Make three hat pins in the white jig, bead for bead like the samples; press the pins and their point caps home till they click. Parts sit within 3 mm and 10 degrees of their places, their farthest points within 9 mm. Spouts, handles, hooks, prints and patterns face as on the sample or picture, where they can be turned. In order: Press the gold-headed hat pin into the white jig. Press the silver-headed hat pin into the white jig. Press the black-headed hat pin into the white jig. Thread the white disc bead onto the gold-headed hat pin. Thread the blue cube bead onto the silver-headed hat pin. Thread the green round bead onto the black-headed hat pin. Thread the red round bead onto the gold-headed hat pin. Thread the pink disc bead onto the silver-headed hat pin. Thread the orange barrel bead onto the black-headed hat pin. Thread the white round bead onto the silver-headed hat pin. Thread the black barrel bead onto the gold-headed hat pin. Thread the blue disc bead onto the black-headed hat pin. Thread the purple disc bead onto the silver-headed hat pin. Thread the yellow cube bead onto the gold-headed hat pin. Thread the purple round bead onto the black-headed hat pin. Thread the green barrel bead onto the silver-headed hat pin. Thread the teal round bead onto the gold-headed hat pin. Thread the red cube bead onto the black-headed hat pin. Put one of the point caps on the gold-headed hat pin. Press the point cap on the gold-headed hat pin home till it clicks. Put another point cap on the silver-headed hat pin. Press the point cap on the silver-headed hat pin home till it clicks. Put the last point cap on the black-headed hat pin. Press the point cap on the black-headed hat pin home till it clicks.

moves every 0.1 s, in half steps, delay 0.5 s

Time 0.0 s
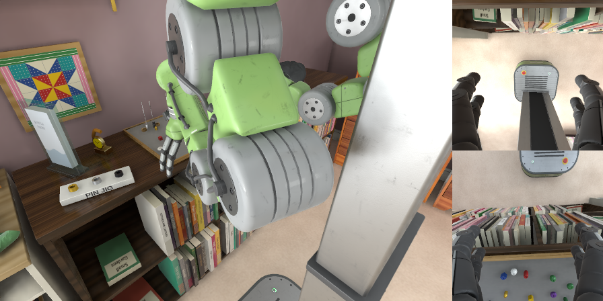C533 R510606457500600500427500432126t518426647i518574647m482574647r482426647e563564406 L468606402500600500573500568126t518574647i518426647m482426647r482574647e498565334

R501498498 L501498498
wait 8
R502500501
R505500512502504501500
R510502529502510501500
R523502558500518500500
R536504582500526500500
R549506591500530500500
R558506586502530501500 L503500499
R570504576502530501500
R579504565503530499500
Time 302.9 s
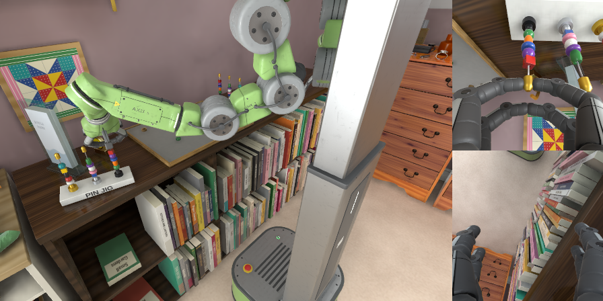C533 R617613557500600500407500536126t518426647i518574647m482574647r482426647e594569486 L403595417470579553413500450007t519512630i518489631m482495630r482506629e494568396

Li500499500
Lt500502500i500498500m500498500r500502500
Lt500502500m500498500r500502500
Lt500506500i500495499m500493500r500507500
Li500494499m500490500r500509500
L503500499t500503499i500496499
Li500499500
hold
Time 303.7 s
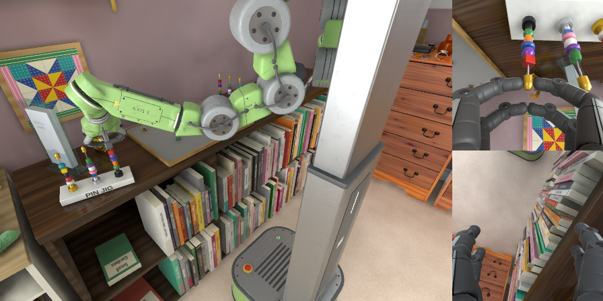C533 R617613557500600500407500536126t518426647i518574647m482574647r482426647e594569486 L402595417469579554413500450012t519514631i518486631m482493630r482508630e494568396

Lt500499500
hold
hold
L503480486496500498500t500505500i500494500m500494500r500506500
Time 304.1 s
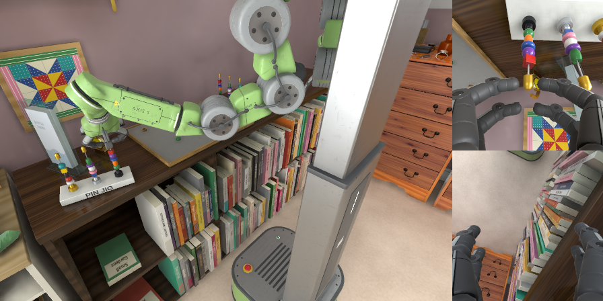C533 R617613557500600500407500536126t518426647i518574647m482574647r482426647e594569486 L403595417470579553413500450022t519519631i518481630m482484630r482516630e494568396

L503462470493500496500t500511500i500489500m500488500r500512500
L493452441490500493500t500515503i500484504m500484504r500517504
L484454419487500491500t500515508i500484508m500484508r500516508
L479458407487500491500r500511508
L478464413486500493500t499504504
L482474431489500495500
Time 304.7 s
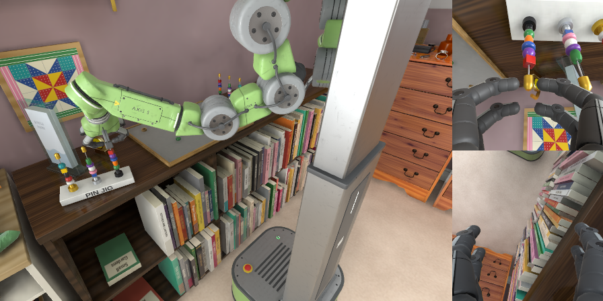C533 R617613557500600500407500536126t518426647i518574647m482574647r482426647e594569486 L403594417470579553413500451022t519519630i518481631m482482630r482518630e494568396

L490480453493500496500
L499490475495500497500
hold
Lt500501501
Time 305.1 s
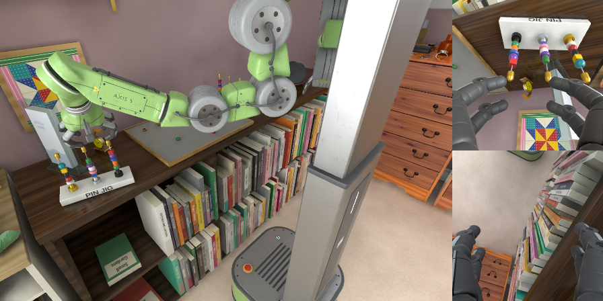C533 R617613557500600500407500536126t518426647i518574647m482574647r482426647e594569486 L399584400475586545413501450059t519537638i518462638m482463638r482538638e483557390

L502498501
L503498504t500499498i500502498m500502498r500498497
L506496519502502501500t500497499i500505499m500505499r500496499
L510494538504504502500t500499498i500503497m500502497r500498497
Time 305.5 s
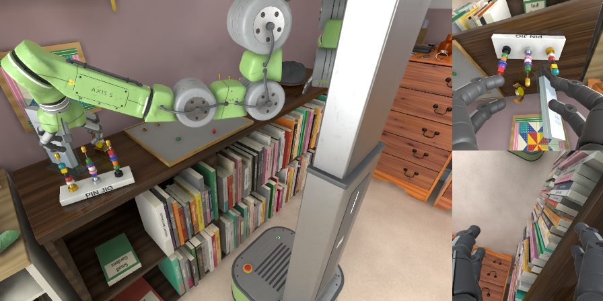C533 R616613557500600500407500536126t518426647i518574647m482574647r482426647e594569486 L397581391477588541413501451059t518537638i518461638m482462638r482538639e480553388

L517502566507506504500t500497494i500505493m500504493r500496493
L520516586511510505500t500495494i500506494m500506494r500494494
L522528591513514506500t500490495i500510496m500511496r500489496
L520532583511512505500i500510499m500510499r500490499
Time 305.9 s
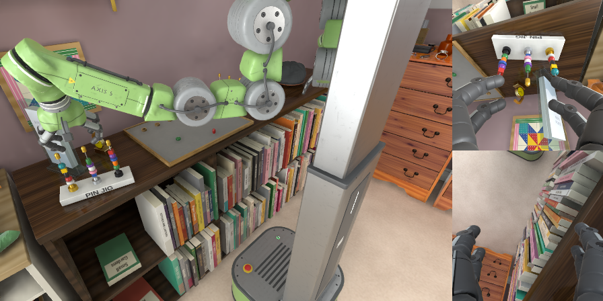C533 R617613557500600500407500536126t518426647i518574647m482574647r482426647e594569486 L397581392477588541413500451059t518537638i518462638m482462638r482538638e480553388

L516534559507508504500t500494499i500506499m500506499r500494499
L510530534t500496500i500504500m500504500r500496500
L505518513t500497500r500498500
Li500501500
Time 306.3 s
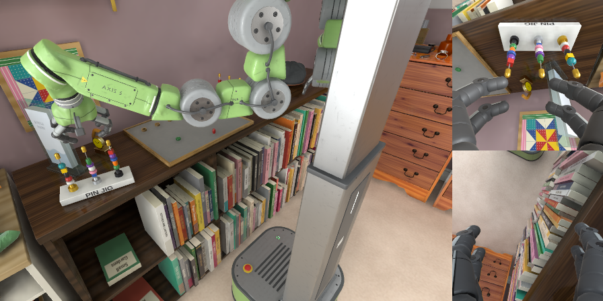C533 R617613557501600500407500536126t518426647i518574647m482574647r482426647e594569486 L400582404477586545411500455048t518533633i518468632m482468632r482532632e484556392

hold
hold
L501516498
L501536498
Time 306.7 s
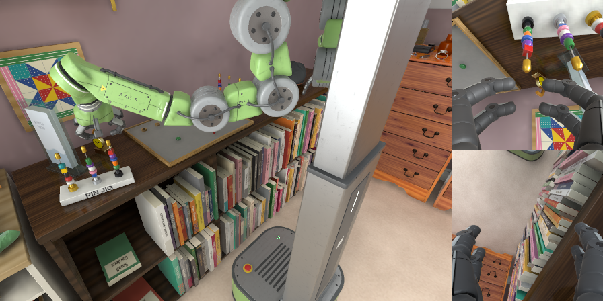C533 R617613557500600500407500536126t518426647i518574647m482574647r482426647e594569486 L403589418478583551408500460031t518524631i518477631m482477631r482523631e489563396

L503550499
L502552496
L502550496
L501540498
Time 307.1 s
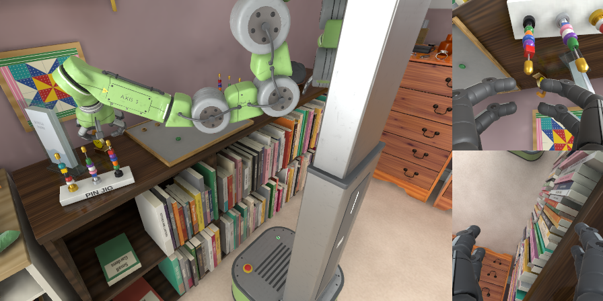C533 R617613557500600500407500536126t518426647i518574647m482574647r482426647e594569486 L403589418478583551408500460029t518522631i518478631m482478631r482522631e489563396

L503522499
hold
hold
Lt500498500i500503500m500503500r500497500
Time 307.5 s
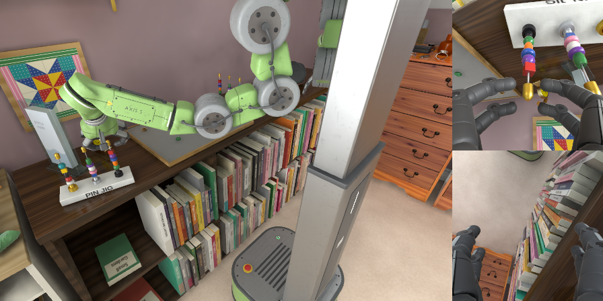C533 R617613557500600500407500536126t518426647i518574647m482574647r482426647e594569486 L403600418478583551408500460028t518522631i518478631m482478631r482522631e490567396

Lt500496500i500505500m500505500r500495500
Li500505500m500505500r500495500
Lt500496500i500505500m500505500r500495500
Lt500497500i500505500m500505500r500495500
Lt500497500i500505500m500505500r500495500
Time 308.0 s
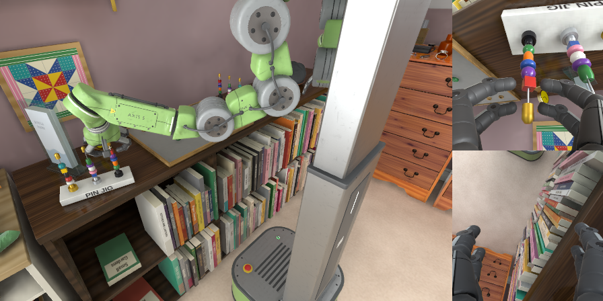C533 R617613557500600500407500536126t518426647i518574647m482574647r482426647e594569486 L403604418478583551408500460028t518522631i518478631m482478631r482522631e491569396

Lt500497500i500505500m500505500r500495500
Lt500496500i500505500m500505500r500495500
Lt500501500i500501500m500505500r500495500
Li500500499m500505499r500495499
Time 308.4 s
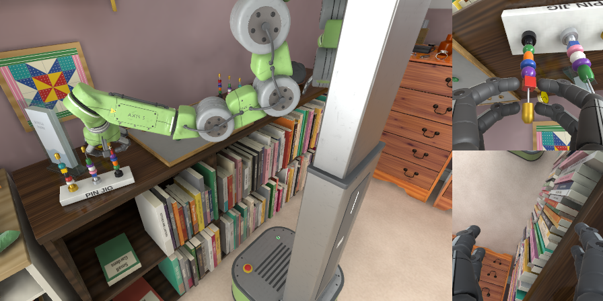C533 R617613557500600500407500536126t518426647i518574647m482574647r482426647e594569486 L403604418478583551408500460020t518518631i518483631m482483631r482517631e491569396

Lm500506500r500494500
Lt500497499i500504498m500502499r500498499
Lt500494498i500508497m500504497r500496497
Li500508497m500504496r500496496
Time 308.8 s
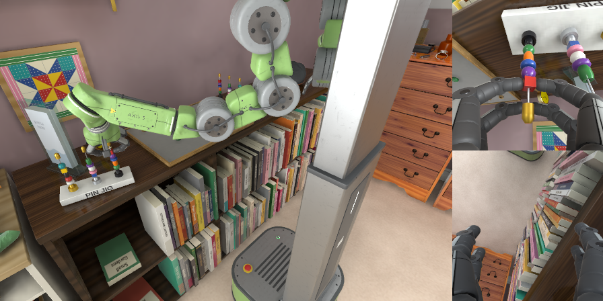C533 R617613557500600500407500536126t518426647i518574647m482574647r482426647e594569486 L403604418478583551408500460012t518515631i518487631m482489631r482511631e491569396

Lt500494497i500508496m500505496r500495496
Lm500505497r500495497
hold
Lt501495498
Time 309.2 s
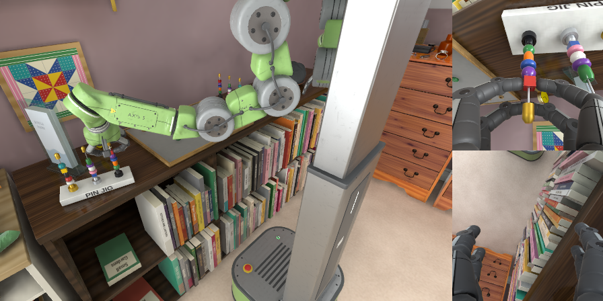C533 R617613557500600500407500536126t518426647i518574647m482574647r482426647e594569486 L403604418478583551408500460013t518516631i518487631m482493631r482507631e491569396

hold
hold
L501500498500494500500
L499498497500490500500
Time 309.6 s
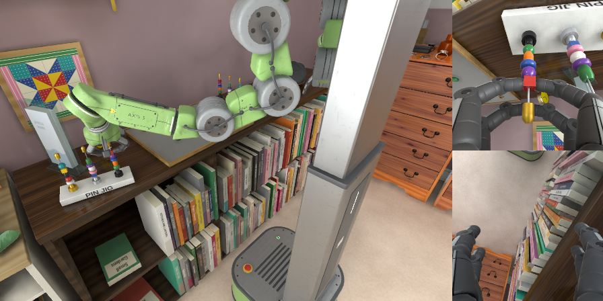C533 R617613557500600500407500536126t518426647i518574647m482574647r482426647e594569486 L403604418478583551408500460009t518514630i518489631m482494629r482506629e491569396

L499498497502486501500
L499498497502486501500
L502500496500486500500
L501498498500488500500
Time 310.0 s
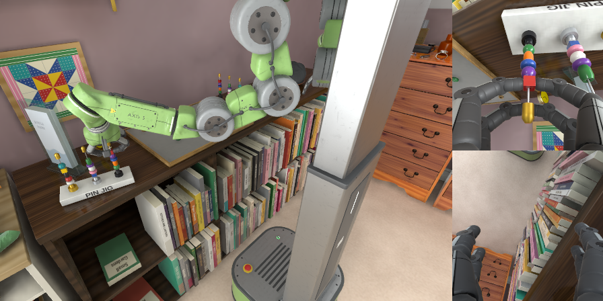C533 R617613557500600500407500536126t518426647i518574647m482574647r482426647e594569486 L403604418478583551408500460009t519514631i518489631m482494629r482506629e491569396

L501498498500492500500
hold
hold
Lt500496498i500506497m500504498r500496498
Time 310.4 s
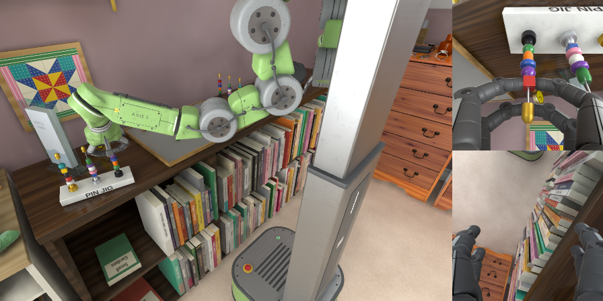C533 R617613557500600500407500536126t518426647i518574647m482574647r482426647e594569486 L402604418473583549413500451009t519514631i518489631m482494629r482506629e494570397

Lt500499499i500502499m500501499r500499499
Lt500501500i500499500m500499500r500501500
Lt500501500i500499500m500499500r500501500
Lt500502500i500498500m500498500r500502500
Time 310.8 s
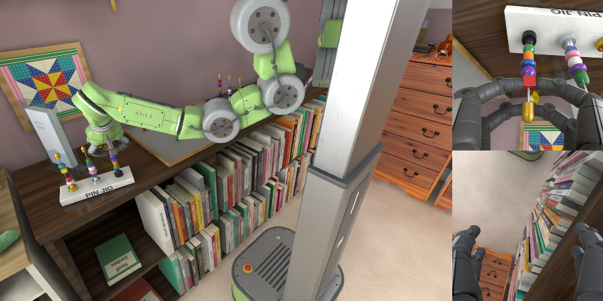C533 R617613557500600500407500536126t518426647i518574647m482574647r482426647e594569486 L402604417471583548415500447009t519514631i518489631m482494629r482506629e495571397

Lt500503500i500498500m500498500r500502500
Lt500506500i500494499m500493500r500507500
Lt500508500i500491500m500487501r500513501
Lt500504500i500493500m500488501
Li500496500
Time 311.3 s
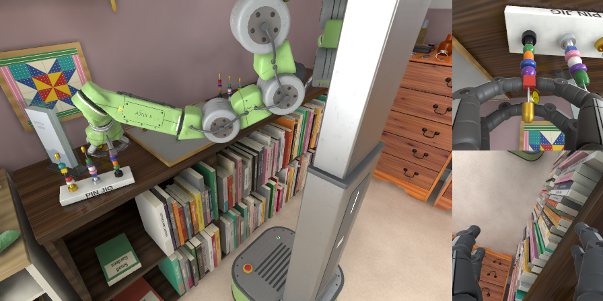C533 R617613557500600500407500536126t518426647i518574647m482574647r482426647e594569486 L402604417471583548415500447012t519515631i518487631m482493630r482507630e495571397

Lm500496500r500504500
hold
hold
hold
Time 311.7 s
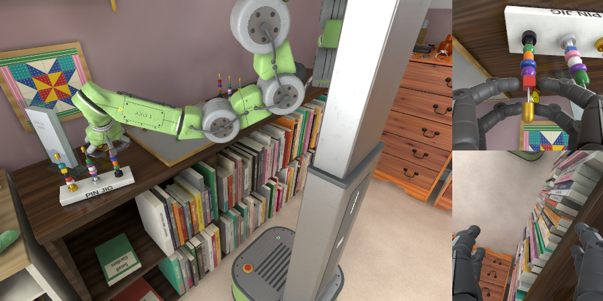C533 R617613557500600500407500536126t518426647i518574647m482574647r482426647e594569486 L402604417471583548415500447026t519522631i518480631m482484630r482516630e495571397

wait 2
Re500498500 L502482496i500499500m500499500r500501500e492508498
L502462496498502499500t499502499i500498500m500498500r500502500
L502446496
L503436495498502499500t500502500i500498500m500498500r500502500
L504430482496502498500t500503500i500497500m500497500r500503500
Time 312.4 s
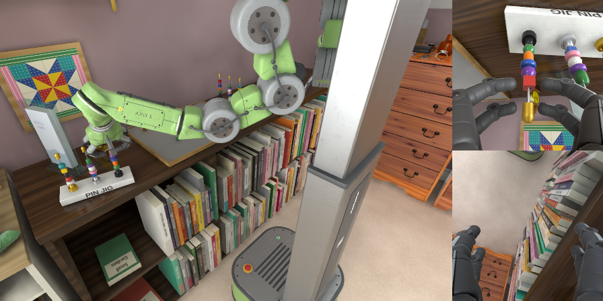C533 R617613557500600500407500536126t518426647i518574647m482574647r482426647e594569486 L402604417471583548415500447028t519522631i518478631m482478630r482522630e495571397

L501426467496502498500t500502500
L489436441496502498500t500507500i500493500m500493500r500507500
L478452422497504496500t500501500i500498500m500498500r500502500
L473466418497504496500t500506501i500494501m500494501r500506501
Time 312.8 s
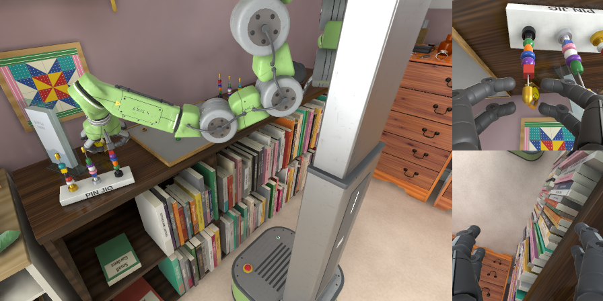C533 R617613557501600500407500536126t518426647i518574647m482574647r482426647e594569486 L402596417471583547415500448031t518524630i518477631m482477630r482524630e492568397

L476472426496502498500t500501501i500499500m500499500r500501500
L483478445496500498500t500505503i500494504m500494504r500506504
L490484462t500507507i500492507m500492507r500508507
L496490480m500493507r500507507
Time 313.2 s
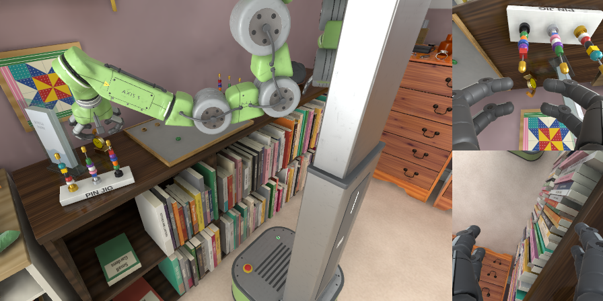C533 R617614558500600500407500536126t518426647i518574647m482574647r482426647e594569486 L402584411472585545414500449038t518527630i518473631m482473631r482527631e488562395

hold
hold
hold
hold
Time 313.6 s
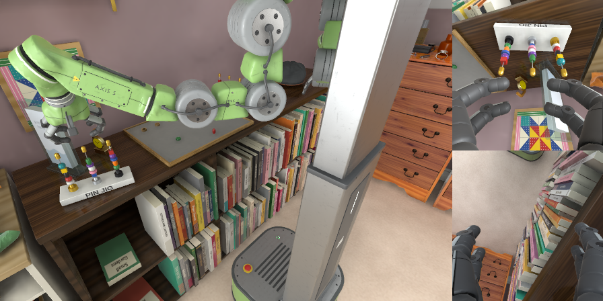C533 R616613557500600500407500536126t518426647i518574647m482574647r482426647e594569486 L397578396475586544413501450046t518531632i518469632m482469632r482531632e480554389

hold
hold
hold
hold
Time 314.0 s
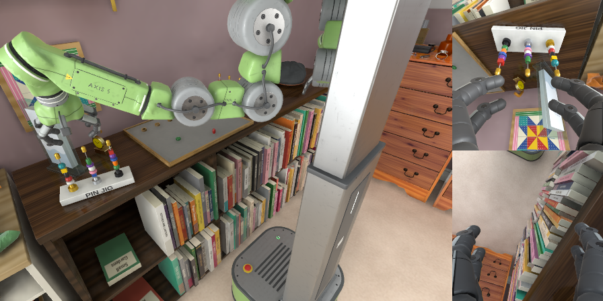C533 R617613557500600500407500536126t518426647i518574647m482574647r482426647e594569486 L396577393475586544413500450060t518538638i518462638m482462638r482538638e479553387

hold
hold
hold
hold
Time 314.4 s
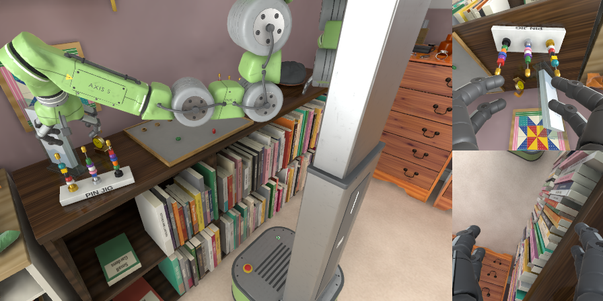C533 R616613557500600500407500536126t518426647i518574647m482574647r482426647e594569486 L396577394475586544413500450060t518538638i518461638m482462639r482538639e479553388

hold
hold
hold
hold
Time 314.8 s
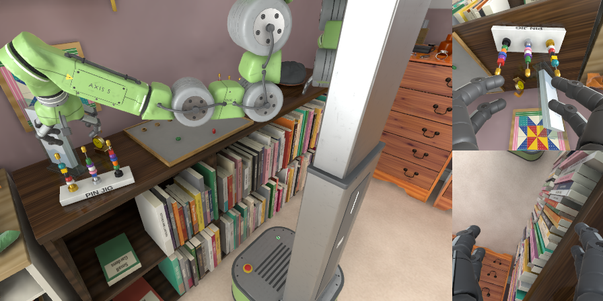C533 R617613557500600500407500536126t518426647i518574647m482574647r482426647e594569486 L396577394475586544413500450060t518538638i518461638m482462639r482538639e479553388

done
